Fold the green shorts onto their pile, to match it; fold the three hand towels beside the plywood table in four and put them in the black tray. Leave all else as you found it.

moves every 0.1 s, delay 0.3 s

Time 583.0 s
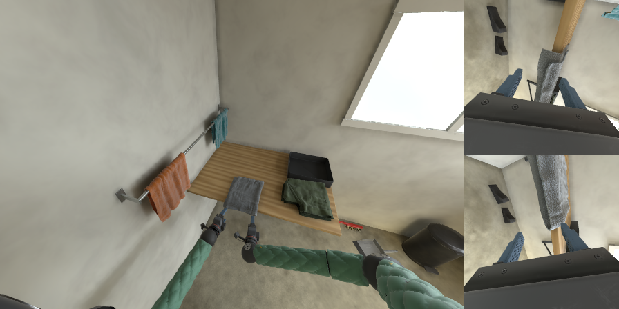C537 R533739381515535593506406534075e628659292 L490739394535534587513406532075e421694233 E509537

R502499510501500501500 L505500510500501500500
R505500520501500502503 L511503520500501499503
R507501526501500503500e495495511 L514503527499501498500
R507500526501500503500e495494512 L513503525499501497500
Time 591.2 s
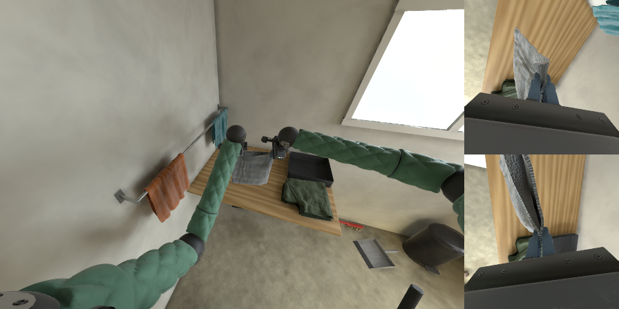C538 R555638421489586550504450586005e659582315 L512638424512586549504450586007e459673312 E509537

hold
B501499499
B504498498
R499499499 L499499499 B507496497
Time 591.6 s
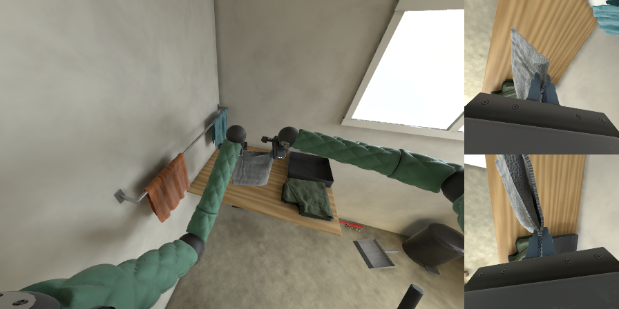C538 R555638421489586550504450586005e659582315 L512638424512586549504450586007e459673312 E509537

B509495497
B511494496
B513493494
B515491493
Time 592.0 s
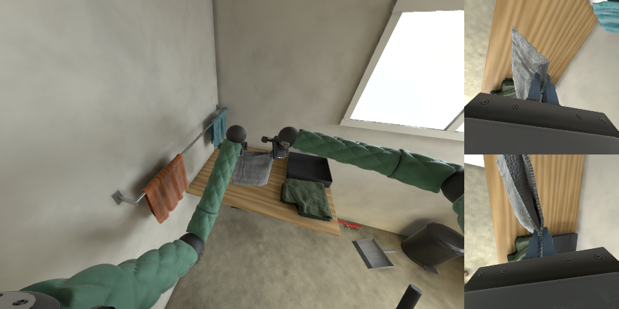C538 R555638422489586550504450586005e660582315 L512638424512586549504450586007e459673313 E509537

B517490493
B519489492
B521488491
B522487490
